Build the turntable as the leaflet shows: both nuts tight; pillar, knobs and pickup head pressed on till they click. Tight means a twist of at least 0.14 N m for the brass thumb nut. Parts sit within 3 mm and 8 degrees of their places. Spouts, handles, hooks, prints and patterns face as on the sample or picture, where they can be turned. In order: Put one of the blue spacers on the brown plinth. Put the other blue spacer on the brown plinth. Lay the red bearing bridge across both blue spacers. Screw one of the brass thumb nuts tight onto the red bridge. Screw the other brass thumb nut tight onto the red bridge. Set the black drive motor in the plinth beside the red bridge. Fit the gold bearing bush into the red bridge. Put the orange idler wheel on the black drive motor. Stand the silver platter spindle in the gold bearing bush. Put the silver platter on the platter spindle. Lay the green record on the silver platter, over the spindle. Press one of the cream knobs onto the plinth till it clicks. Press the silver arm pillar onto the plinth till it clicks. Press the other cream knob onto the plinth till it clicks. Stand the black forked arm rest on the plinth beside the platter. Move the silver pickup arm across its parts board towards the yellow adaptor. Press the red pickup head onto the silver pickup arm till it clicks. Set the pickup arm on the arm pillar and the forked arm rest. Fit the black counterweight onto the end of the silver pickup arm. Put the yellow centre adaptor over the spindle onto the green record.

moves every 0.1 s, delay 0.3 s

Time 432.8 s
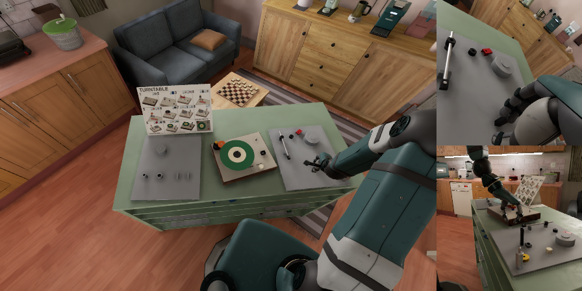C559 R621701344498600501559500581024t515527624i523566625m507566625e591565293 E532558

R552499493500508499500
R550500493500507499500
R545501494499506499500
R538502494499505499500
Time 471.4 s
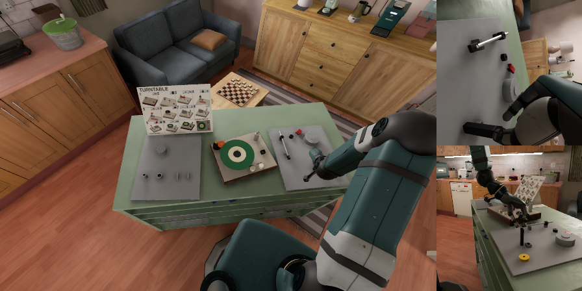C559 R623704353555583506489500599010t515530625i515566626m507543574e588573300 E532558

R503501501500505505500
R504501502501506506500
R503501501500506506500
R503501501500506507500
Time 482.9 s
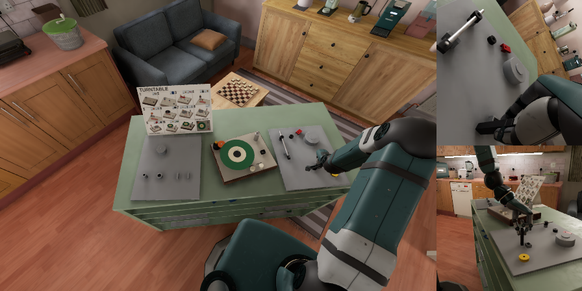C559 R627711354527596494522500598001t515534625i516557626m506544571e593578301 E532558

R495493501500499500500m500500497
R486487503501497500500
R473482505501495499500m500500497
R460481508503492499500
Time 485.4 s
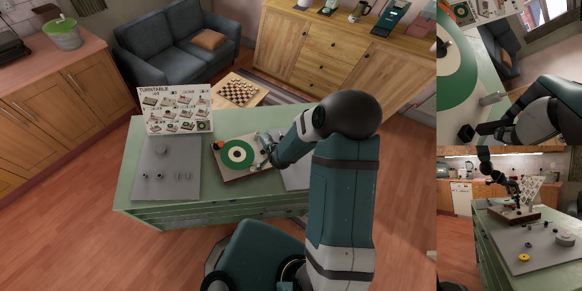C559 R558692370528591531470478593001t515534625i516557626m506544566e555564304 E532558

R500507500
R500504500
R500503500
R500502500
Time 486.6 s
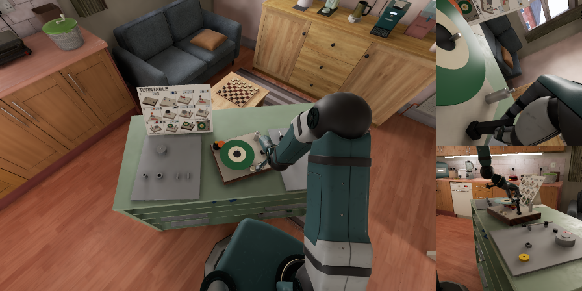C558 R558697370527592527470481594001t516534625i516557626m506545566e555567306 E532558

R500503505492500500500
R499504504494500500500
R500504502496500500500
hold
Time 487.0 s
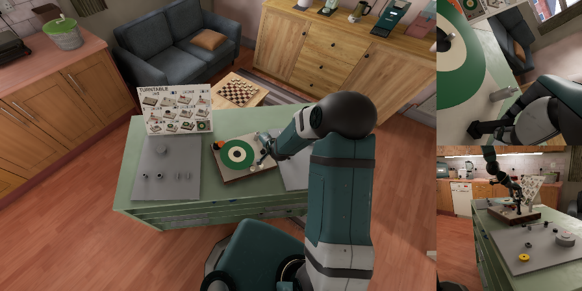C558 R559697372527595514471494595001t516534625i516557626m506545566e555566305 E532558

hold
hold
R499498498502500500500
R499493497504500500500
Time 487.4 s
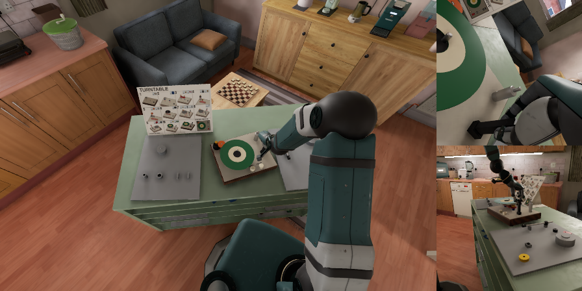C558 R559697373526596510470498596001t515534625i516557626m506545566e555566306 E532558

R500492497506500500500
R500493496507500500500
R500495495508500500500
R500496495508500499500
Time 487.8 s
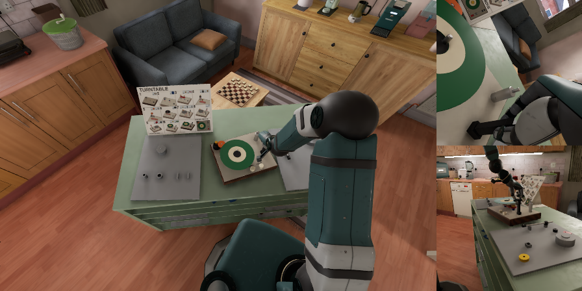C559 R558695372527595514470495595001t516534625i516557626m506545566e555564304 E532558

R500496495508500499500
R500496495507500500500
R500496496506500500500
R500497497505500500500
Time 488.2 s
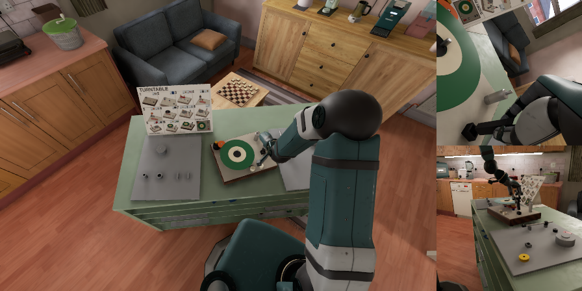C559 R558693371527593523470485594001t516534625i516557626m506545566e555564304 E532558

hold
hold
R500500500
hold
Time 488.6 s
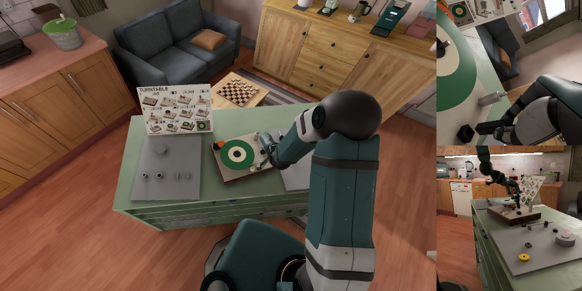C559 R558691370527591532471476593001t516534625i516557626m506545566e555564304 E532558

R500501500500499499500
R500505499501498497500
R500509498502497496500
R499510499
R499509499500499499500
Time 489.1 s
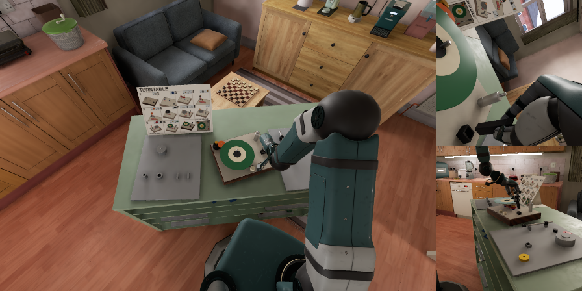C559 R558692369529590533469476592001t516534625i516557626m506545566e555565305 E532558

R500507500
R501505500
R501503500
R500502500
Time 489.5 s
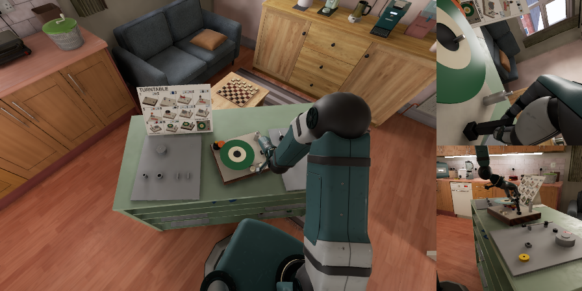C559 R558696369530589534466476591001t516534625i516557626m506545566e555568307 E532558

R500501499
hold
R501499501497500500500
R501499503494500500500
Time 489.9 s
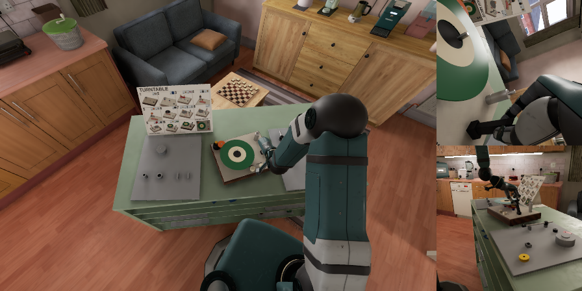C559 R558697369530589534466476591001t516534625i516557626m506545566e555569308 E532558

R501499504492500500500t499507498
R500499505491500501500
R500500506491500501500
R500501505491500500500
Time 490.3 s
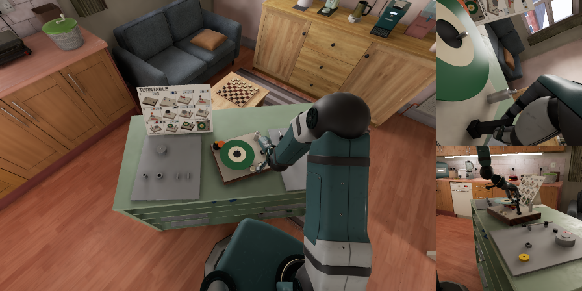C559 R559697370530591528466483593001t516534625i516557626m506545566e555567307 E532558

R501502505492500500500
R500502504494500500500
R500502502496500500500
hold
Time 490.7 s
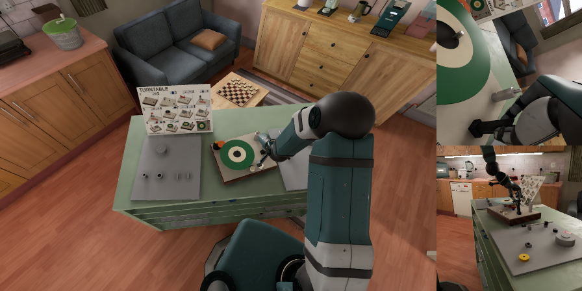C559 R559697372530594516466495594001t515534625i516557626m506545566e555566306 E532558

hold
R500502500
R500503501
R500504502
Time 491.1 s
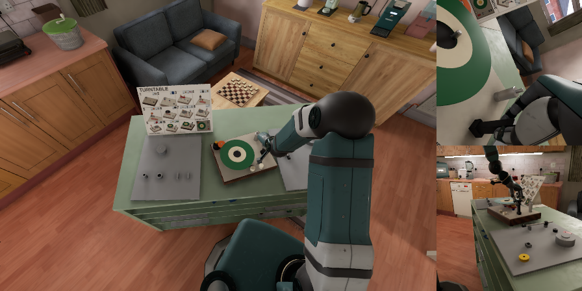C559 R559698372529595513466498594001t515534625i516557626m506545566e555566306 E532558

R500505501
R500506500
R500506500
R500506500
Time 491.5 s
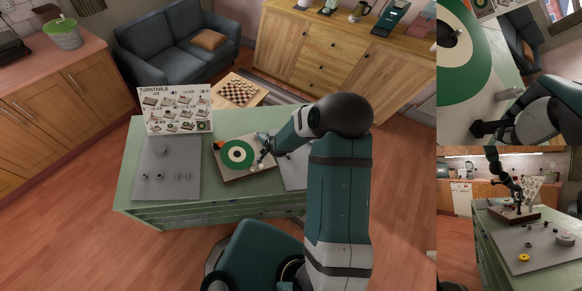C558 R558699373529595513466498594001t514534625i516557626m506545566e555567306 E532558

R500506500
Rt502507498
hold
hold
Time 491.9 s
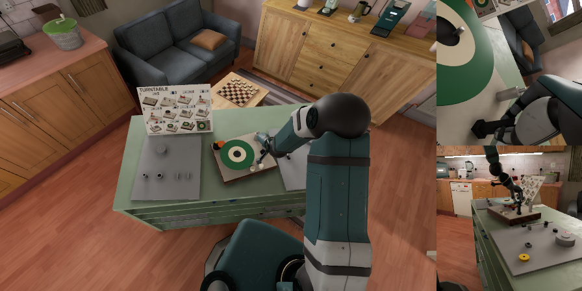C558 R558700373529595513466498594001t514534625i516557626m506545566e555568307 E532558

R500500500
hold
hold
hold
R500500500
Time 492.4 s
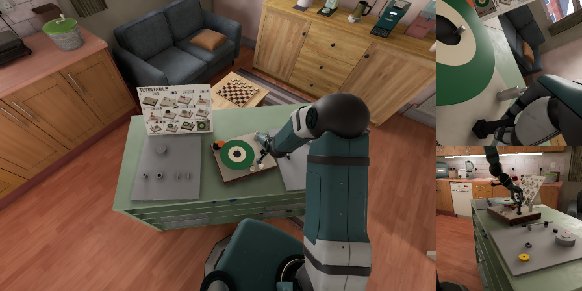C559 R558700373529595513466498594001t515534625i516557626m506545566e555568307 E532558

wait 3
Rt501505499i501494498
Rt500501500i500498500
Rt500499500i500501500
Rt500497500i500503500
Rt500495499i499506499
Rt500492499i499511498m500500502
Rt500496500i499508499m500501504
Rt501499500i500504500m500499506
R500499500m500499505
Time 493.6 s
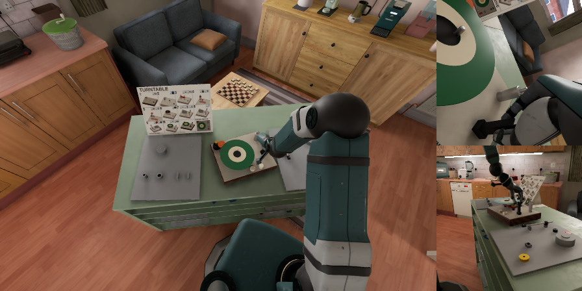C559 R558700373529595513466498594010t515529624i515562626m506545566e555568307 E532558

R500495500i500498500m500499504
R500490499t500501500
R500487499m500500502
R500487500
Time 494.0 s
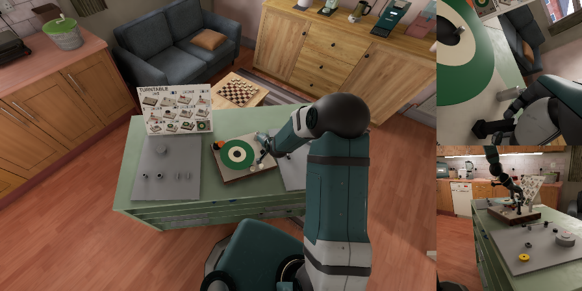C559 R558699373529595513466498594012t515528624i515567626m506544572e555568307 E532558

R500493500
hold
R500500500
hold
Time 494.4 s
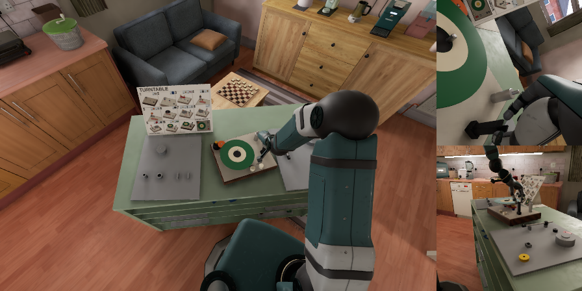C558 R558695373529595513466498594011t515528624i515566625m506544574e555564304 E532558

hold
Rt500495501i500507501m499500505
Rt499482503i501518503m499506525
Rt500469501i504529501m498530545
Rt500466498i506529499m502553544
Rt501475496i503521496m503550526
Rt500487497i503513497m500531507
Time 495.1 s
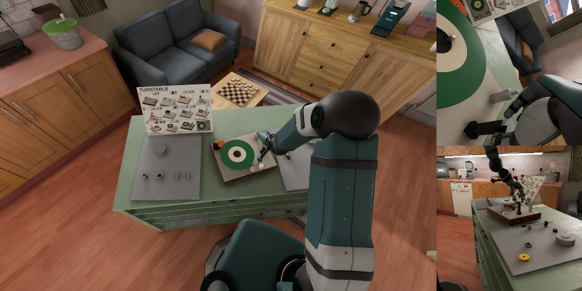C559 R558695373529595513466498594028t515518627i517578628m504544590e555564304 E532558

Ri503506499m500518500
hold
hold
R503497501499503502500t500506501i500491501m500492499
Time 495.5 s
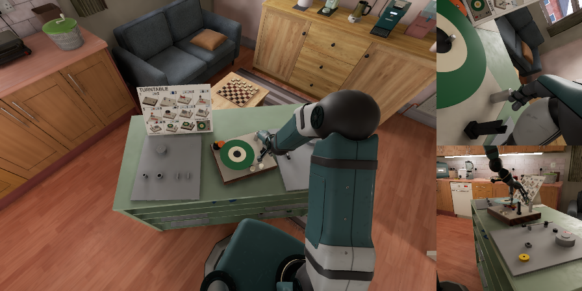C559 R558695373529595513466498594096t515489623i522605624m507598626e555564304 E532558

R506494503498506504500t500511501i500484501m500489499
R510496505496510507500t500515501i500486501m500489500
R512499506495513508500t500513500i500488500m500487500
R513502507495514509500t500512500i500488500m500487500
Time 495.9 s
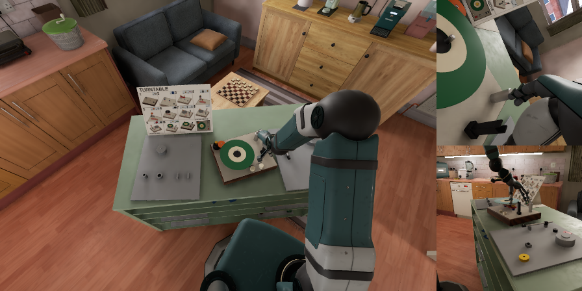C559 R559694373528595512468498595096t515489623i524603625m507604625e555564304 E532558

R514503507495514509500t500513500i500489500m500488500
R514503507495515509500t500513500i500488500m500488500
R514503507495515509500t500511500i500488500m500488500
R515504506495515508500t500510500i500488500m500488500
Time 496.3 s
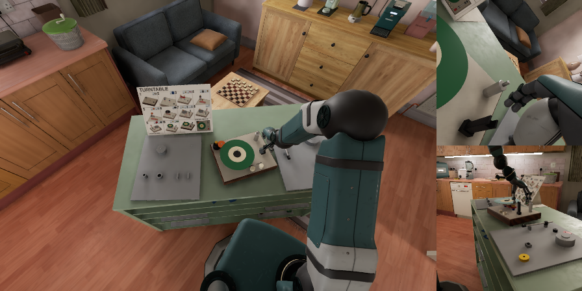C559 R564694375517599500487502599061t515508624i524583625m507585625e559565304 E532558

R514505506495515508500t500509500i500494500m500488500
R514505506495515508500t500510500i500494500m500495500
R515505506495515508500t500503500m500495500
R515505506495515507500t500504500m500498500
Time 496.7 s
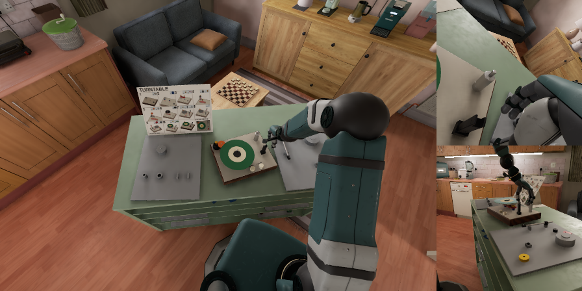C559 R569696378502599490509510599034t515521624i524569626m507571625e562568306 E532558

R514505506495515507500t500502499i500498499
R514506505495516507500t500506499i500497499m500497499
R514506505495516507500t500501500i500501500m500499500
R515506505495516506500i500501500m500501500
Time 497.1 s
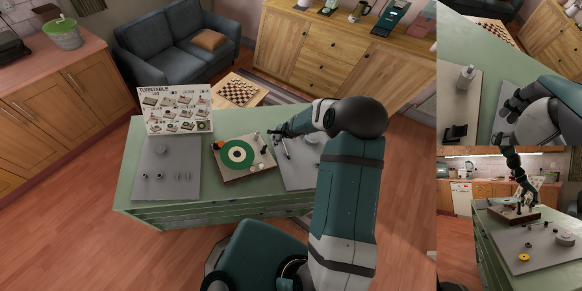C559 R574698380488598483530520593022t515527625i524564626m507565625e566572308 E532558

R514505506496516506500m500501501
R514505506496516506500m500501500
R514506505495516506500
R514506505495516505500
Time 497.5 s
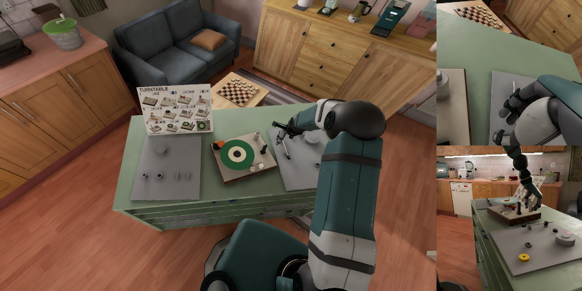C559 R580701383473594480549531582019t515530624i524564625m507564625e569577310 E532558

R514507505495516505500
R514507505495516505500
R514507505495516505500
R513507505495516504500
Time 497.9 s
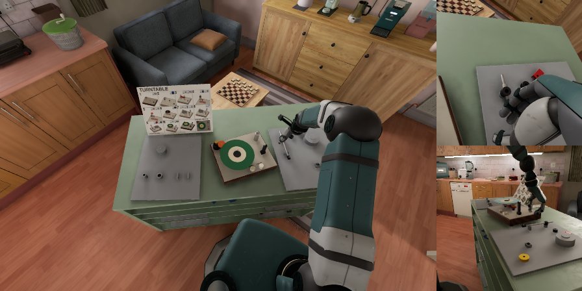C559 R585703385461590482564541565020t515529624i524564625m507564625e573584312 E532558

R513507504495516504500
R513507505495517504500
R513507505494517504500
R512508504494516503500
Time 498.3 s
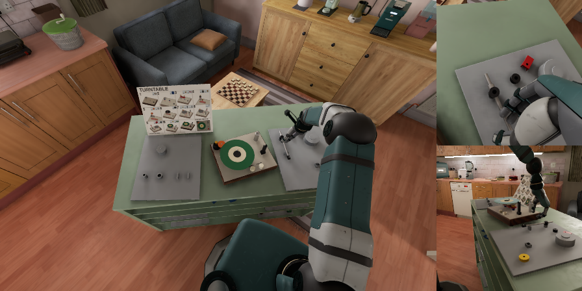C559 R590706388450586486574550545020t515529624i524564625m507564625e576591314 E532558

R511508504495515503500
R509507504496513502500
R507507503496510502500
R503507502497507501500
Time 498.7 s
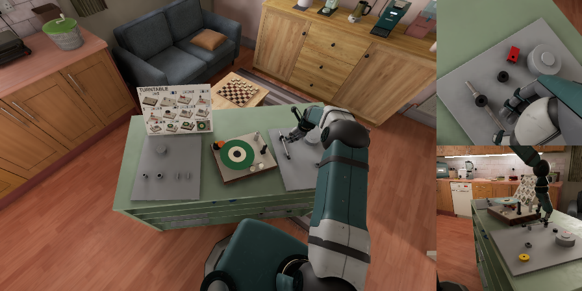C559 R595709390443582492579557521020t515529624i524564625m507564625e579601316 E532558

R500507501498504501500
R499505501499502500500
hold
R499500500
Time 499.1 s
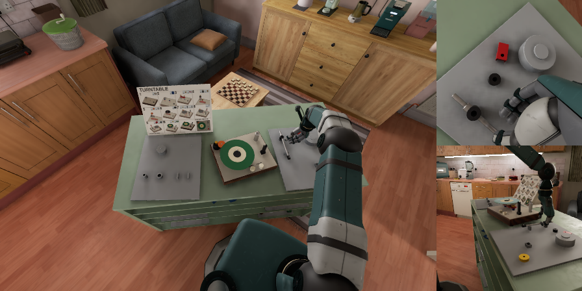C559 R597712391440580496580560506020t515529624i524564625m507564625e580608316 E532558

hold
R499501499i500501500
R495507499500499500500t500504499i500499500m500498500
R491512498500498500500t500501500
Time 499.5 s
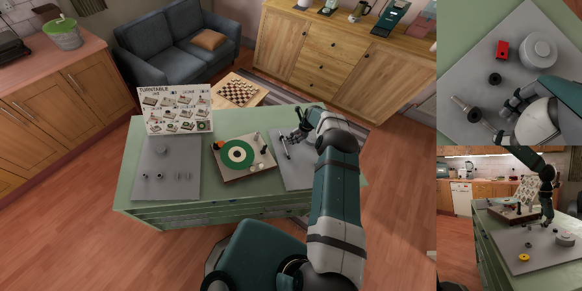C559 R597713391440580496580560505020t515529624i524564625m507564625e580608316 E532558

R490512498t500504499i500499500m500499500
R492510499500499500500t500505499i500499500m500498499
R496506500t500501500i500501500m500499500
Rt500503500i500499500m500498500
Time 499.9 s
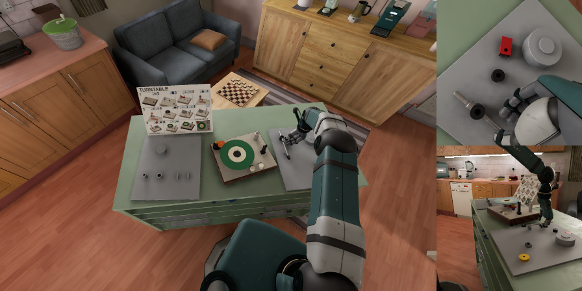C559 R594716391440580495580560506017t515531624i524563625m507563625e579610317 E532558

Rt500497501m500501501
Rt500497501
Rt500503500i500497500m500496500
Rt500504500i500497500
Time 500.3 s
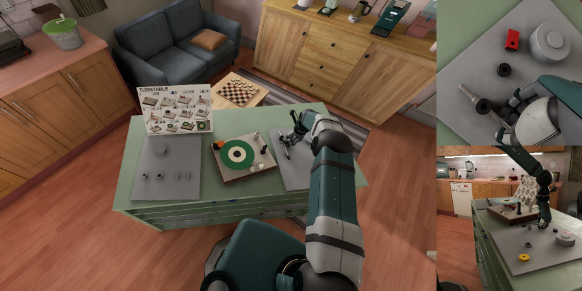C559 R593718391440580495580560507015t515533624i524562625m507562625e578611317 E532558

Rt500505500i500496500m500495500
Rt500504500i500496500m500495500
Rt500504500i500496500m500495500
Rt500499500i500496500m500499500
Rt500501499i500501500m500498499
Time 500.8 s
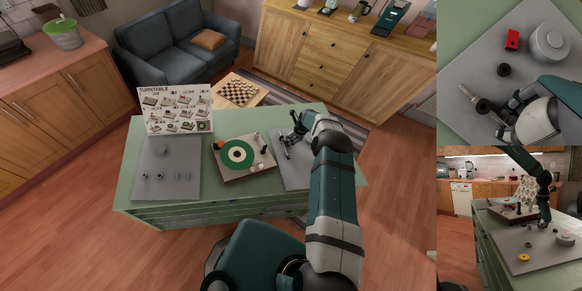C559 R593718391440580495580560507006t515537624i524558625m507557626e578611317 E532558

Rt500506498i500499499m499497498
Rt501511497i499498499m499495498
Rt501512497i499496499m499495498
Rm500494498
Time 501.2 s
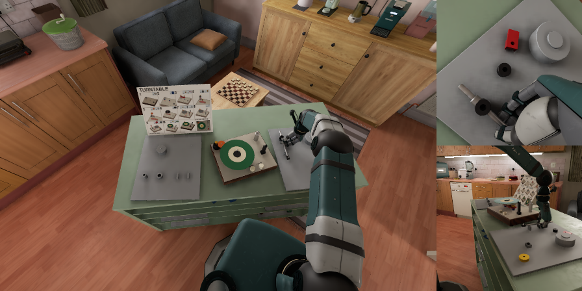C559 R593718391440580495580560507005t515536624i524557625m507556626e578611317 E532558

R500498500t501510497m500494497
R500497500i499496498
R500496500
R500495500
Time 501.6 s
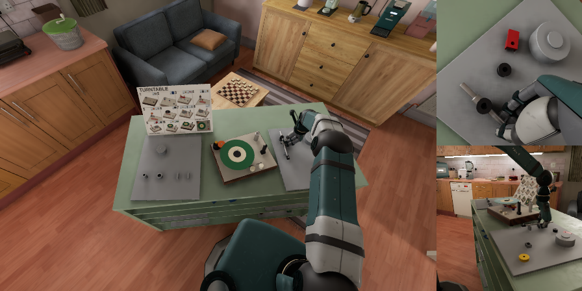C559 R593718391440580495580560507003t515538624i524557625m507556626e578610317 E532558

R500494500
R500494499
R500494499
R501493499
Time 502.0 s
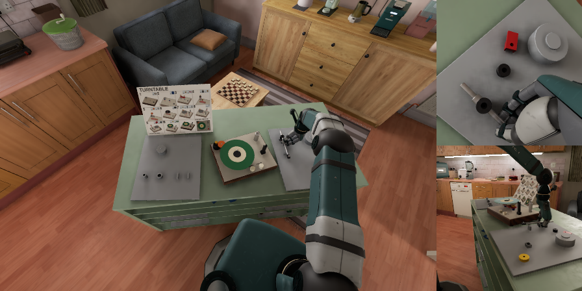C559 R593716391440580495580560507003t516538624i523557625m507555625e578609317 E532558

R503489497500497500500
R505487493500493500500
R508490486500489500500
R511495481500485500500
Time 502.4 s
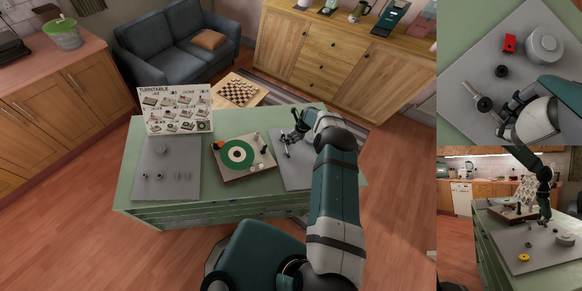C559 R593714390440580494579560507003t516538624i523557625m507555625e578607317 E532558

R513499479500482500500
R513500478500482500500
R514501478500482500500
R513502478500482500500t499510497
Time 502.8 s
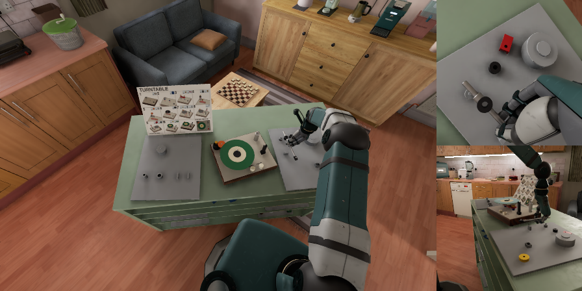C559 R598710382443580481576560525003t516538624i523557625m507555625e581598315 E532558

R513502479500482500500
R513502479500482500500
R513504478499482500500
R512504478500482500500
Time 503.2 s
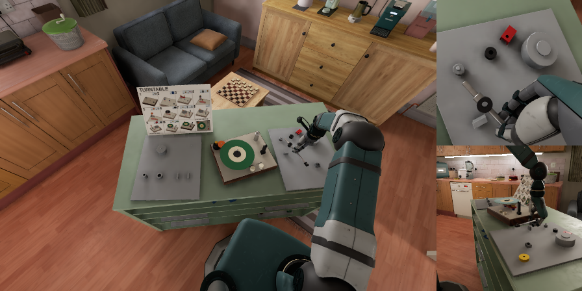C559 R604711372450580467567560545003t515538624i523557625m507555625e585594312 E532558

R512504479500482500500
R511505480500483500500
R509506482499486500500
R508506485500489500500
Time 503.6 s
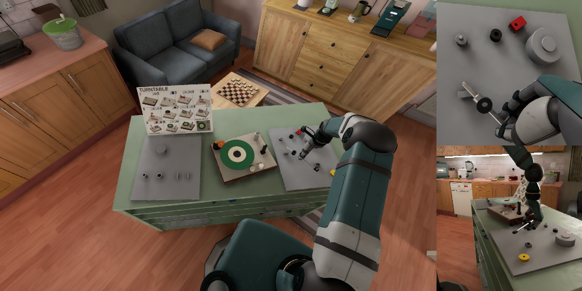C559 R609712363460580456554560559003t515538625i523557625m507555625e588592310 E532558

R506508490500492500500
R503508494500495500500
R501506498
hold
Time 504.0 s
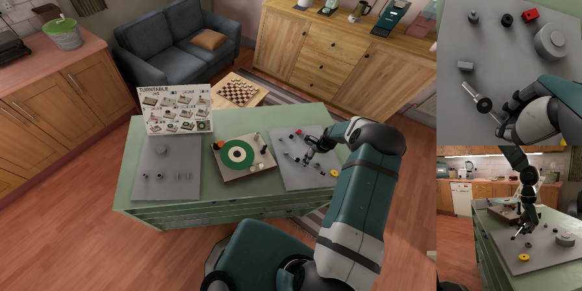C558 R613716356470580448541560569003t515538625i523557625m507555625e591592308 E532558

hold
hold
R500503499502500499500t500509497i500497500m500496499
R500506499504500498500t500507497i500498500
R500507499506500496500m500497499
